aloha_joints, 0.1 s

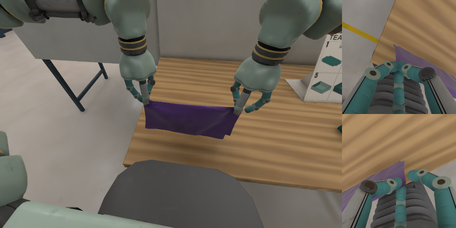R joints 115 37 -92 116 -104 113 12, 407 -146 988, 0 0 -100, -87 -49 0, 12, tips 0 -3 143, 23 13 147, -9 10 142. L joints 122 36 -101 116 -97 104 13, 405 143 989, 0 0 -100, 86 -50 0, 0, tips 0 5 147, 5 -4 148, -9 -6 147. Torso joints 245. Base. Head 9 49. Camera 102 12 1278, 65 10 -75, 15 -99 0
[2.130, 0.627, -1.769, 2.022, -1.685, 1.819, 0.234, 0.00, 0.000, 0.005, 0.147, 0.005, -0.004, 0.148, -0.009, -0.006, 0.147, 2.012, 0.645, -1.613, 2.019, -1.815, 1.979, 0.209, 0.08, 0.000, -0.003, 0.143, 0.023, 0.013, 0.147, -0.009, 0.010, 0.142, 0.245, 0.000, 0.000, 0.000, 0.149, 0.849]

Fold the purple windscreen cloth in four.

[2.107, 0.621, -1.783, 2.014, -1.681, 1.812, 0.230, 0.17, 0.000, -0.016, 0.134, -0.022, 0.012, 0.126, 0.017, 0.010, 0.127, 1.988, 0.641, -1.626, 2.009, -1.815, 1.973, 0.203, 0.00, 0.000, 0.008, 0.136, 0.023, 0.013, 0.147, -0.002, 0.001, 0.137, 0.244, 0.000, 0.000, 0.000, 0.152, 0.850]
